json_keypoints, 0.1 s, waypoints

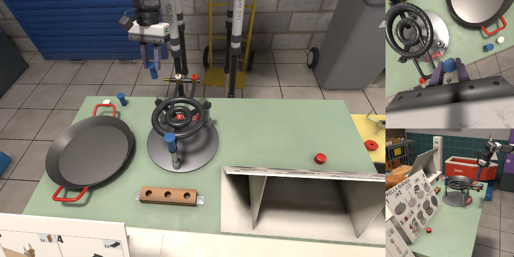R 585 -166 214, 28 -8 -96, -27 -96 0, 28. Base. Camera 1148 4 616, -61 -7 -79, -3 100 -7
{"arm": {"points": [551.9, -156.6, 328.7, 591.4, -142.9, 213.7, 578.6, -189.4, 213.8]}, "base": [0.0, 0.0, 0.000]}

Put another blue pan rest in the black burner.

{"arm": {"points": [588.9, -63.0, 335.3, 627.9, -55.5, 220.5, 616.1, -92.0, 220.5]}, "base": [0.2, 0.6, 0.000]}
